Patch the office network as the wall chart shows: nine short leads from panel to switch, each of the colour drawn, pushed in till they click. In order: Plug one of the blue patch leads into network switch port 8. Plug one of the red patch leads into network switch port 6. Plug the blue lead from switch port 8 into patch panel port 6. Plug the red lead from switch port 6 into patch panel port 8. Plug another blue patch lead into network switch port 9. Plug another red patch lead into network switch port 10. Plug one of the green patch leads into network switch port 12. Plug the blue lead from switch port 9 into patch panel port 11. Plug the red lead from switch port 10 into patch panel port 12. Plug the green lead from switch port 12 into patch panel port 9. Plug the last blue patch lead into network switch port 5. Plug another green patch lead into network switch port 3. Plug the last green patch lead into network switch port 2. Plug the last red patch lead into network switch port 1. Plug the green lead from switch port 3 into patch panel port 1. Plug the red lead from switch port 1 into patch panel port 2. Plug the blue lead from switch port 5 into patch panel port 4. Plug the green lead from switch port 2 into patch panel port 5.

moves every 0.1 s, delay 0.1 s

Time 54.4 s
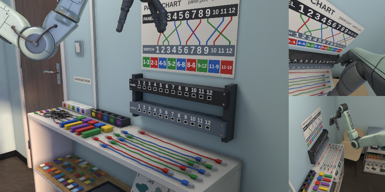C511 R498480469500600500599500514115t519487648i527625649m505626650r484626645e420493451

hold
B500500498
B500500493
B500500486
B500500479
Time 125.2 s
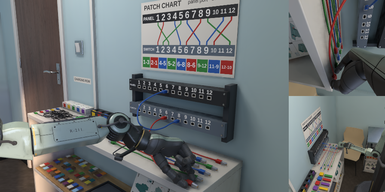C511 R533593424556566449572493569008t518537649i521575650m508553589r486549580e406544390

Rt502505500i501495500
Rt502505500i501495500
Rt502502500i500499500
Rt502505498i500495498m500500499r500500499
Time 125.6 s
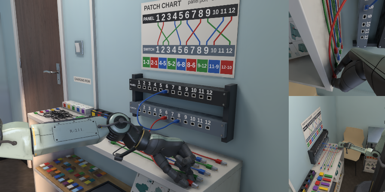C511 R533593424556566449572493569003t518540649i522572651m508553589r486549580e405544390

Rt502510497i501490497m500500496r500500497
Rt503514495i502486495r500500496
Rt502509497i501491497m500500496
Rt503510497i502490496m500500496r500500497
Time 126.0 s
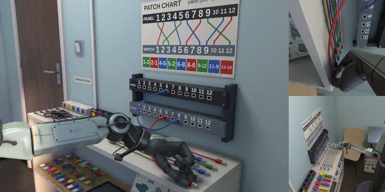C511 R533593424556566449572493569001t518542648i521570650m508553586r486549576e405544390

Rt502505499i501494498m500500496r500500497
Ri501495498m500500496r500500497
Ri501494499m500500496r500501497
R500499499t502505499i501495499r500501497
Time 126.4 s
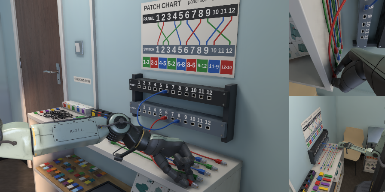C511 R533593424556566449572493569002t518541648i522570650m508553582r486549573e405544390

R500497500t502506499i501494499m500500497r500501497
R499491501500499501500t501505499m500500497
R498481503500497502500m500500498r500501498
R495473505500494504500
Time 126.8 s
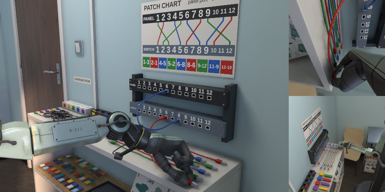C511 R532590425556566450571494570002t518541648i522570650m508553577r486550570e405544390

R492466508501489506500m500500501r500501500
R491463511500485507500t502507498i501493497r500501500
R492463514500481507500t502508498i501492497m500501500
R494465516499478507500t502510497i501491497m500501499r500501499
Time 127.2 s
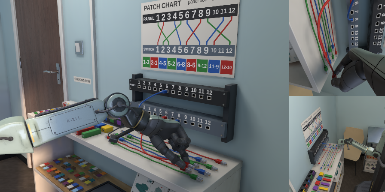C511 R529576429558571460557499582002t518541648i522570650m508553578r486551569e404544389

R496465519499475506500t502511497i501490497
R497465521499473505500t502513496i502488496m500500499r500500499
R498466520499472504500m500500499
R499468518499472502500
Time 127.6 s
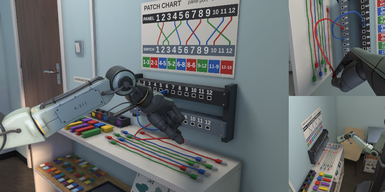C511 R527561439564575483522504598001t518542648i522570650m508554577r486552568e413542391

R500470517500473501500i502487496
R502473517500473500500
R506476519501473498500
R510480523502473497500
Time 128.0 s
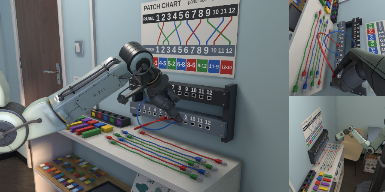C511 R527548448566575509481505598001t517542648i522570650m508554576r486552568e427538393

R514484527502473496500
R517486529503474495500
R514489530504477495500
R509491529504481496500
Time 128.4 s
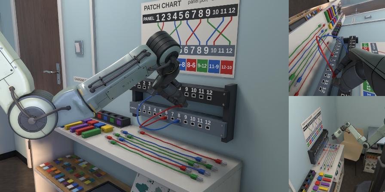C511 R533541461562569538444505583001t517542648i522570650m508554576r486552568e443530397

R498494526503487497500
R488495525502493498500
R483498524501497499500t504508498i501491497
R482499522t504504499i500495498
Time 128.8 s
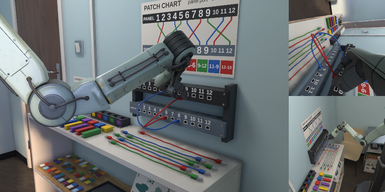C511 R531538473557565550431504572001t517542648i522570650m508554576r486552568e445528401

R487500519
R493500516m500499501r500500501
R499500510
R501500506
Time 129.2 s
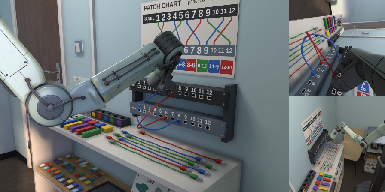C511 R526538481557565550431504572002t519541648i522570650m508554576r486552568e443528403

R502500502
R501499500
hold
Rt501505499m500500501r500499501
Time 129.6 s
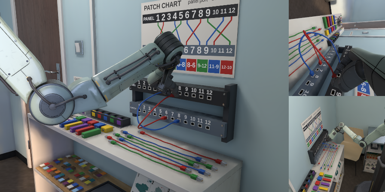C511 R527538482557565551431504572002t519541648i522570650m508553577r486552568e444528404

hold
hold
hold
hold
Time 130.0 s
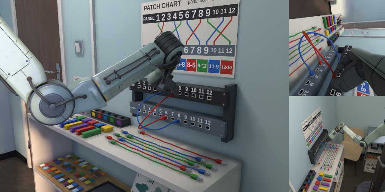C511 R527538482557565551431504572002t519540649i522570650m508553578r486551569e444528404

hold
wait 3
R500500501497500500500t500506499
R500499502495500500500
R500499503494500501500
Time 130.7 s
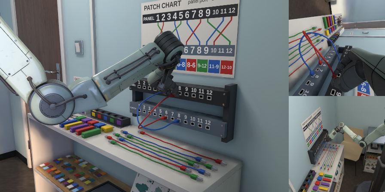C511 R527538482557566549431506572002t518541649i522570650m508553578r486551569e445527405

R499500503494500501500
R500499503496500500500
R501499502
R502500502
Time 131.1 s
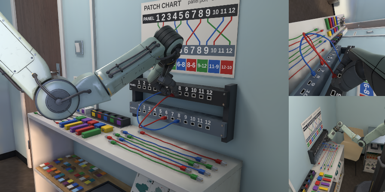C511 R527538483557570544431511572002t518541649i522570650m508553578r486551569e446526407

R503500503
R503500503
R503500503
R502500503
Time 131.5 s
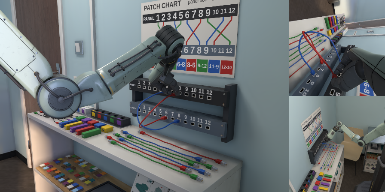C511 R528538485556570544431511572002t518541649i522570650m508553578r486551569e447525408

R502499502
R503499502
R503500503
Rt502507498r500500499
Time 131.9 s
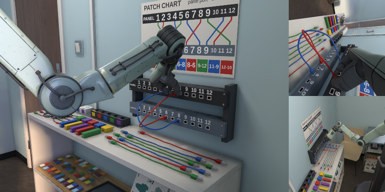C511 R529538485556570544431511572002t518541649i522570650m508553578r486551569e448524408

Rt501509497i501493498m500501499r500501499
Rt501511497i501492498
Rt500511496i501490497m500501498r500501499
Rt501512496i502489496
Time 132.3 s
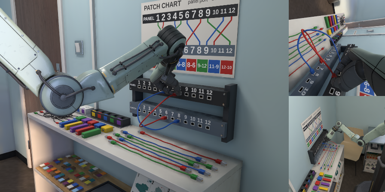C511 R529538486556570544431511572002t519541648i522570650m508554577r486552568e448524408

Rt501513496i502488496
R499500499
R497500497
R495500495t501511497i501490497
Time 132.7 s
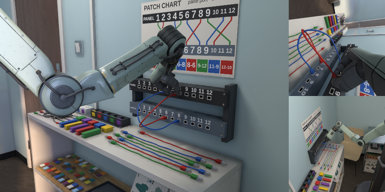C511 R529538485557570544431511572001t518542648i522570650m508554576r486552568e448525408

R494500494t501506499i500494498r500500499
R496500496t502504499i500495498r500499500
Rm500499501
Rr500499501
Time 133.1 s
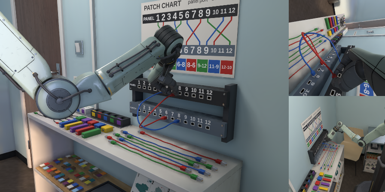C511 R527538484557570544431511572002t518541648i521570650m508554576r486551567e446526407

R500500500i501495499m500499502r500500501
hold
R500499499500500501500
R501499500502502504500
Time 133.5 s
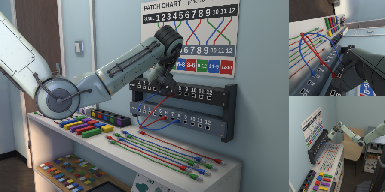C511 R527538484556570544431511572002t518541648i522570650m508553578r486551568e447526407

R503499500504504507500
R503500500504504509500
R502499500504503508500
R501499500503502505500
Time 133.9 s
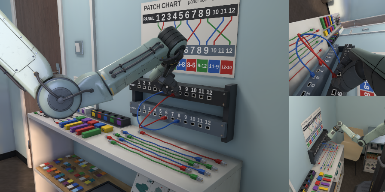C511 R528538484552573545434501575002t518541648i522570650m508553578r486551569e448525406

hold
hold
R500500500
hold
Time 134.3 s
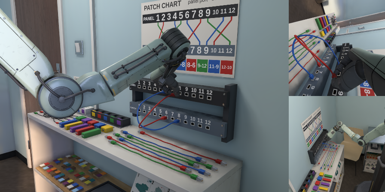C511 R528538484549574546435496576002t518541648i522570650m508553578r486551569e449524406

hold
R501500501500502501500
R502500503500503502500
R502500504
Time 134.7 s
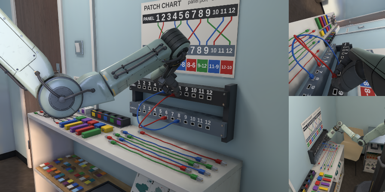C511 R528538484549575545437495577002t518541648i522570650m508553578r486551569e449524406

R503500503
R503500503
R502500503
R502500503
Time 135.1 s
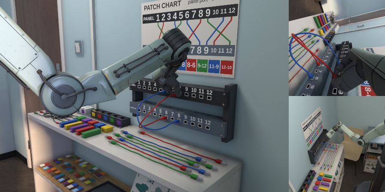C511 R529538485549575545437495578001t519541648i522570650m508553578r486551569e450523407

R503500503t500506499i501493498
Rt500507498i501492497m500501499
Rt499509498i501490497r500501499
R501500500t499505499i500495499
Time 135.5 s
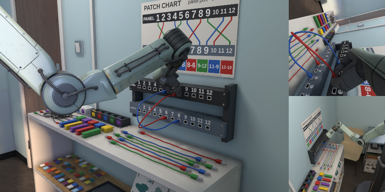C511 R530538486549575544437495578002t519541648i522569650m508554577r486551568e450523408

Rt500507498i501494498
Rt500508497i501493497m500500499
R501500501t501510497i502491497
Rt500505499i500496499
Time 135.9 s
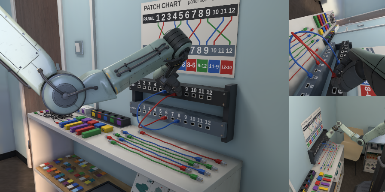C511 R530538486549575545437495578002t518541648i522569649m508554576r486552568e450523408

Rt501506499i501495499
Rt501507498i501493498
Rt501509497i501492497
Rt501510497i501491497
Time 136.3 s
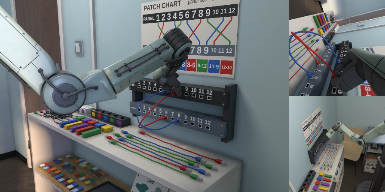C511 R530538486549575545437495578002t518541648i522569650m508554576r486552568e450523408

Rt501511497i501490497
Rt501513496i501488496
Ri502488496
hold
